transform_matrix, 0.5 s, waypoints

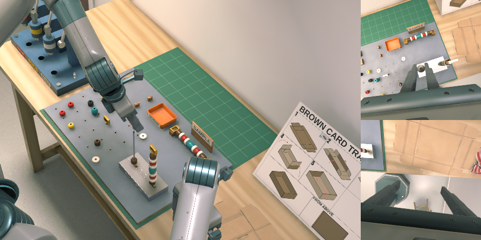R 463 -440 273, 0 0 -100, 0 -100 0, 128. L 552 -8 230, 38 -4 -92, -10 -100 0, 23. Base. Camera -8 -986 1480, 40 54 -74, 84 -54 5
right matrix: 1.000 0.000 -0.002 0.463 0.000 -1.000 0.001 -0.440 -0.002 -0.001 -1.000 0.273; gripper: 0.128
left matrix: 0.920 -0.099 0.379 0.552 -0.090 -0.995 -0.042 -0.008 0.381 0.005 -0.925 0.230; gripper: 0.023
base: 0.000 0.000 0.000

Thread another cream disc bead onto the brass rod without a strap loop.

right matrix: 1.000 0.000 -0.002 0.463 0.000 -1.000 0.001 -0.440 -0.002 -0.001 -1.000 0.272
left matrix: 0.923 -0.098 0.373 0.543 -0.089 -0.995 -0.041 -0.007 0.375 0.004 -0.927 0.226; gripper: 0.000
